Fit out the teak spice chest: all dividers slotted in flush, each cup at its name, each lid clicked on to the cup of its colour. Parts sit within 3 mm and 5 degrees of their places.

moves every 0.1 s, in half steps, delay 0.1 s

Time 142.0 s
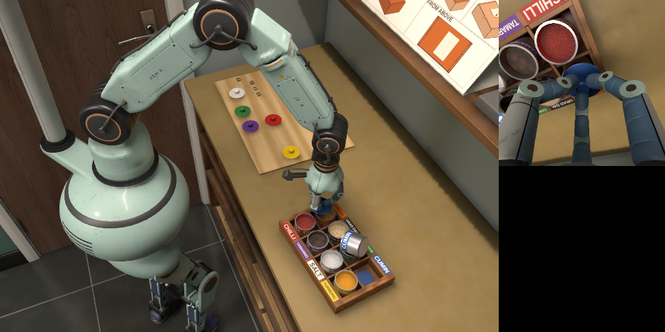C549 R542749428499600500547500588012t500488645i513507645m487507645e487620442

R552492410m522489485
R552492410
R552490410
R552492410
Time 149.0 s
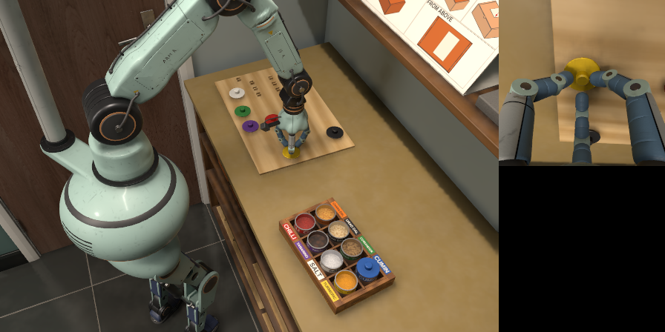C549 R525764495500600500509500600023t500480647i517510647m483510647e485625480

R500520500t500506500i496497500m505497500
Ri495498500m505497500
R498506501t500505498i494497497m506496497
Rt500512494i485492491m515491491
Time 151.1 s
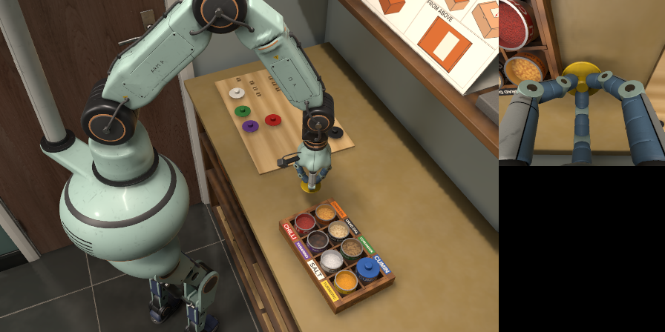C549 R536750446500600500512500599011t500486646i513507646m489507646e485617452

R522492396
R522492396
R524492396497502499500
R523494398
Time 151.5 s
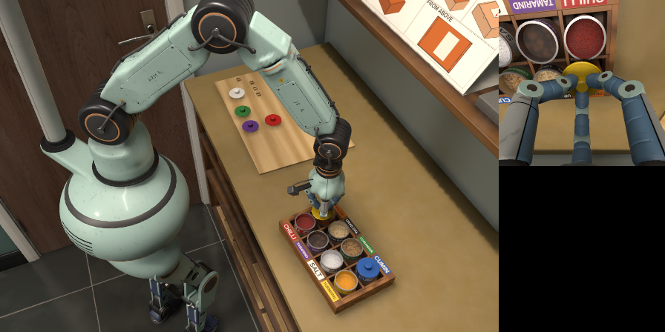C549 R542748423500600501514499599011t500486646i513507646m489507646e487620439

R524494396500502500500
R523492394500502500500
R522492396
R523498398497502499500
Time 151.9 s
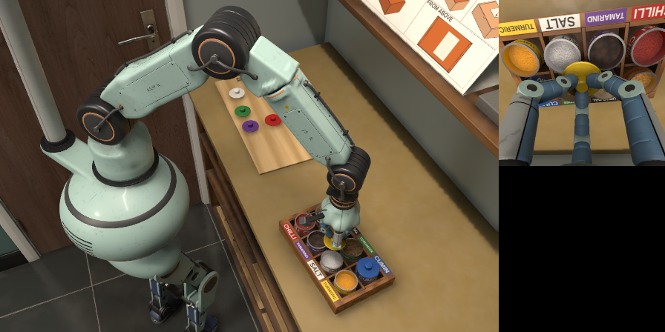C549 R547746400500600501515499599011t500486646i513507646m489507646e489625427

R522504405
R515518430500502500500
R508528459500502500500
R504520483
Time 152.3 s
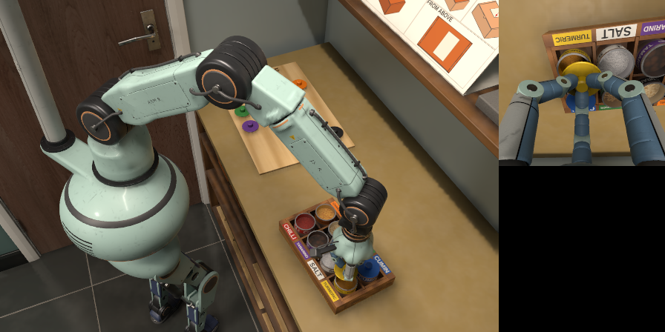C549 R551749382500600501517499599011t500486646i513507646m489507646e491633416

R503506497
hold
hold
R498508501497500497500
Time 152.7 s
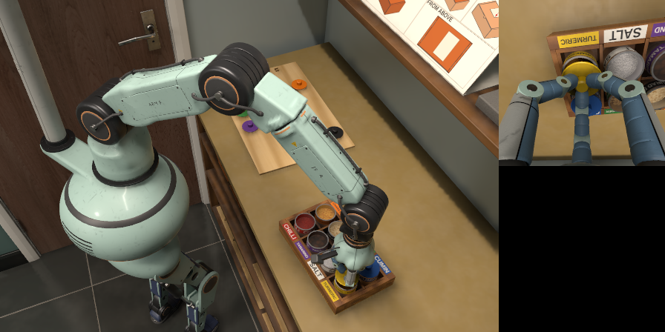C549 R551750381500600500517500599011t500486646i513507646m489507646e492635414

R498514501
R500516500
R500516500499500498500
R500514500
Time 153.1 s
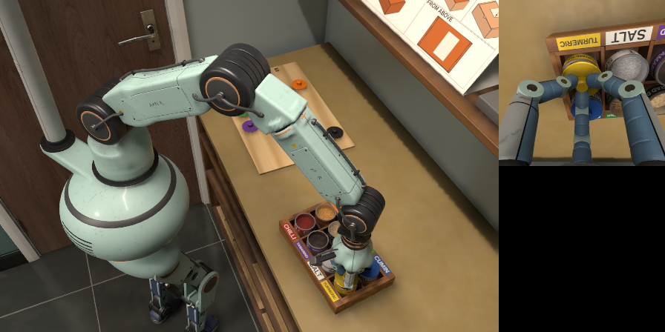C549 R551753381501600499517501599011t500486646i513507646m489507646e492636414

R500514500
R500518500
R500522500
Rm523487484
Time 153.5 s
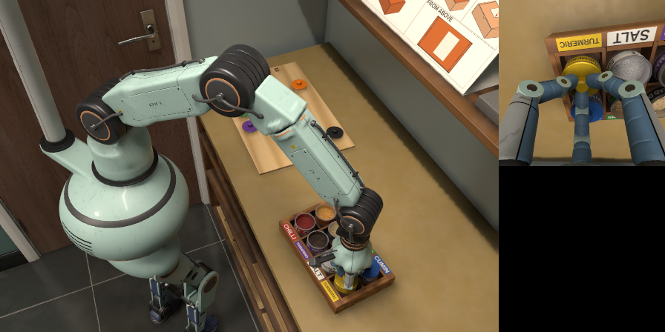C549 R551754381502600498517501599011t500487646i512507646m489507646e492636414

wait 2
R500512500
R500504500t500514493i483490490m518489489
R500500500t500505498i494496497m506496497
R500498500t500499500i501500500m499500500
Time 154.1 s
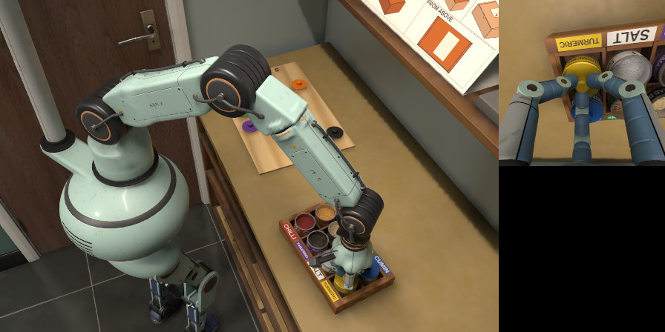C549 R551754381502600499517501599012t500486646i513507646m489507646e492636414

R500496500t500497500i502501500m497502500
Rt500495500i504502500m496502500
Rt500489500i509506500m490506500
Rt500491500i507505500m492505500
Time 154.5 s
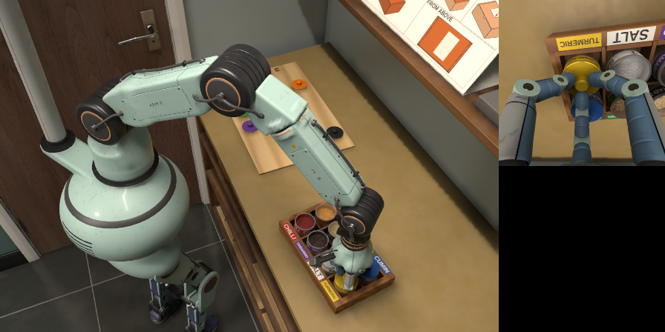C549 R551754381502600499517501599020t500482646i516509646m485509646e492636414

hold
Rm498501500
R501496502t500505500i497498500m504497500
R500480504t500505500m504497500
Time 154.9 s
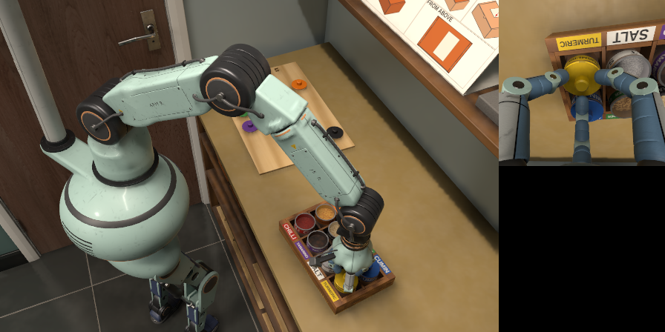C549 R551754381502600499517501599035t500474646i522513646m478513646e492636414

R499464513t500505500
R504466544t500501500
R508480577501498502500t500505498i493496497m507496497
R507496597t500502499i498499499m502499499
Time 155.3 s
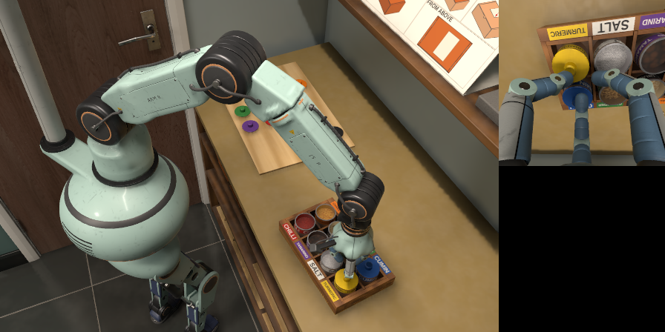C549 R552748388502600499517501599026t500479646i519511646m482510646e491631418

R507506606501498502500t500505498i495497498m506497497
R508510608500496500500t500497501i503502502m497502501
R508510608t500500501i499499500m501499500
R509510610503498501500t500503499i495497498m505497498
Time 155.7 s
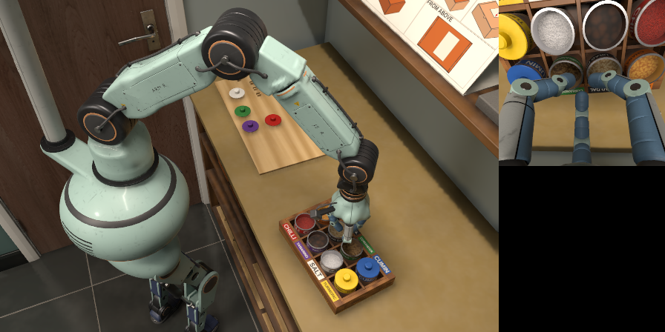C549 R553749411501600498515502599020t500482645i516509645m485509645e492628430

R510510607503498501500t500506498m507496497
R508512608t500497501i503502502m496502502
R508512608500496500500t500495502
R508510608
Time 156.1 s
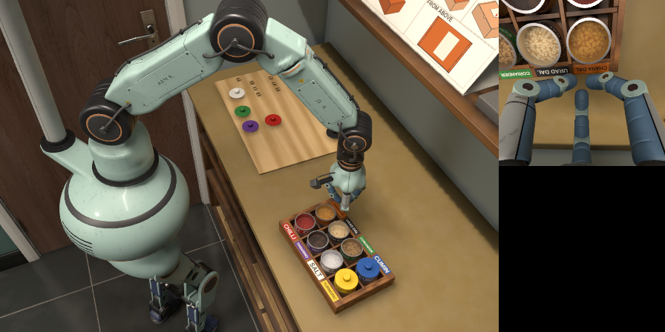C549 R555751435501600499513501599016t500483645i514508645m487507645e494627443

R510510607502498499500
R510510609503498501500
R509510610503498501500
R507512606502498499500
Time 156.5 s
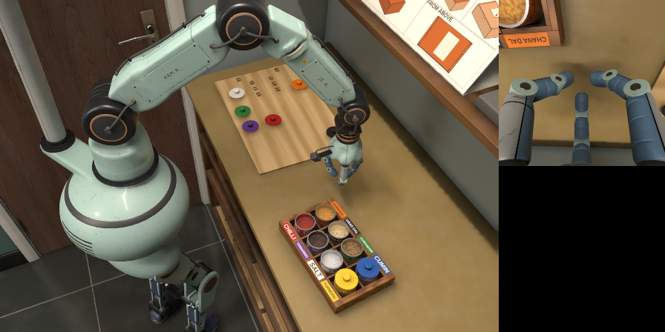C549 R557753459500600499511501599023t500480646i517510646m483510646e495630456

R508512608502496499500
R508510608
R509510610501498502500
R510512607501498502500
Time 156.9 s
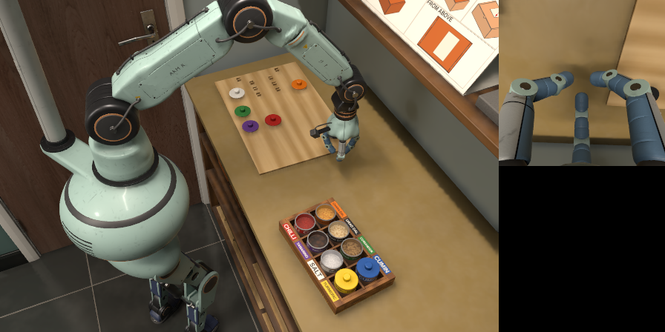C549 R559756483500600499509501600023t500480646i517510646m483510646e496634468

R509512605502498499500
R507512606502498499500
R506512600502496499500
R506520578
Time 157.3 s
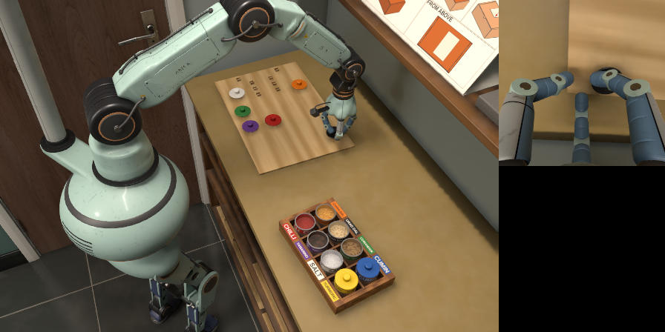C549 R560758506500600499508501600023t500480646i517510646m483510646e496642480

R504524549
R503516521
hold
hold
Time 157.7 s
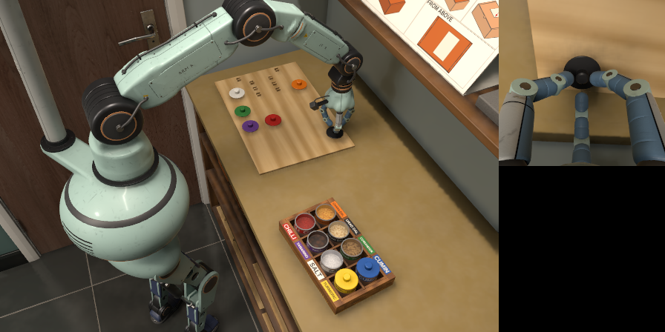C549 R561762516500600500507500600023t500480646i517510646m483510646e497649487

hold
hold
hold
R500512500
R500522500t500505500i496497500m504498500
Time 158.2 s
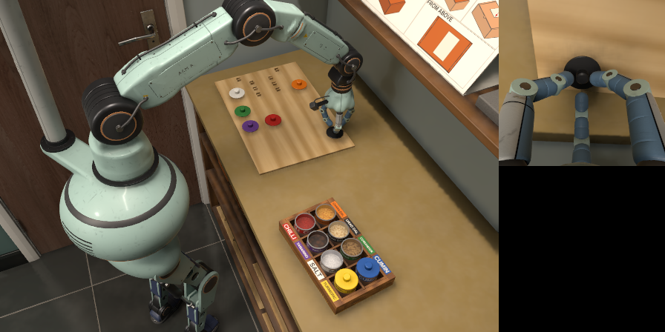C549 R561762515500600500507500600023t500480646i517510646m483510646e497649487

R500524500
R500520500t500505500i496497500m504498500
Rt500505500i495498500m504498500
R500504500t500503499i496498498m504498498
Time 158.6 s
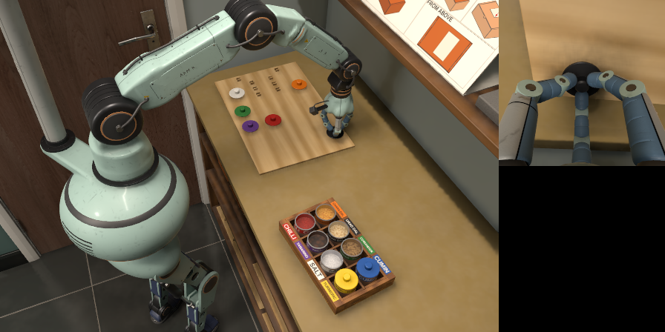C549 R561766516500600500507500600016t500485647i514508647m486508647e498652487

Rt500510494i487492492m513493492
Rt500517490i479488485m521488485
Rt500518489i477487484m523487484
Rt500517490
R499498498i478487485m522488485
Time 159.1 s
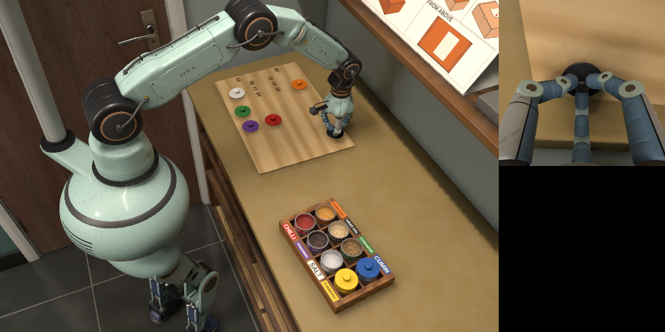C549 R561767516500600500507500600012t500487646i512507646m488507645e498652487

R499482487
R497466473
R494462441500502500500
R490470413
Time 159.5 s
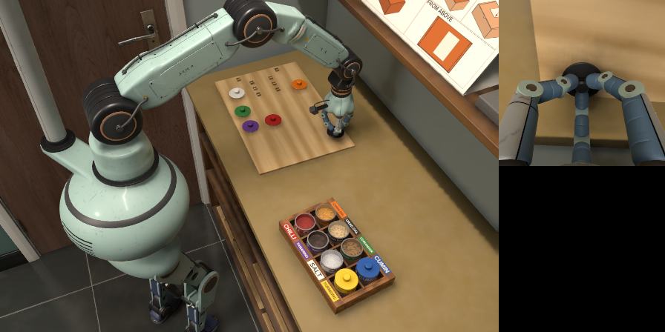C549 R561763513500600500507500600012t500487645i512507646m488507645e497648485

R490476397
R490482393498502501500
R489486394498504501500
R489486396
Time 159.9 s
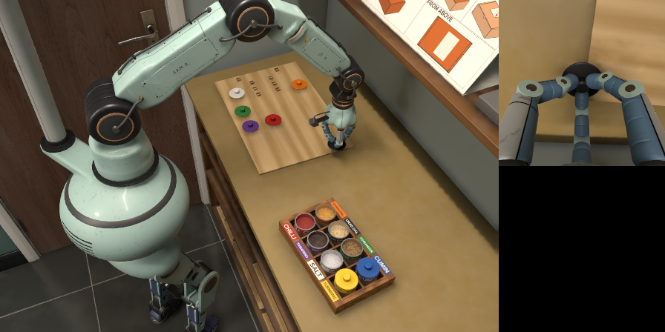C549 R559758491500600500508500600012t500487645i512507646m488507645e496637474

R489484396
R489486396500502500500
R489486394499504503500
R489486394
